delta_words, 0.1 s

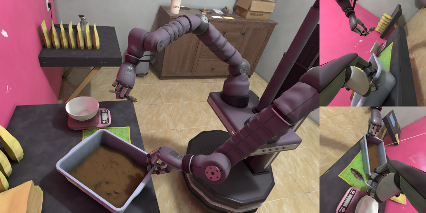R -108 528 737, -41 90 15, 11 21 -97, 0, tips 15 36 139, 24 48 140, 6 49 140, -10 36 58, -22 35 52. L 57 654 455, -55 83 -1, 63 41 -66, 0, tips 16 -33 139, 24 -49 141, 5 -47 140, -9 -37 58, -23 -35 52. Camera 735, 8 61 79, 99 -13 0

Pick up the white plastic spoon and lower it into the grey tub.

R right 1 up 20 near 51 tipaway 5 ccw 13 tipleft 10t501515495i498492496m500492496r500501499l500501500 L right 9 away 10 tipaway 0t500483495i497510495m500508496r500500500l500500500
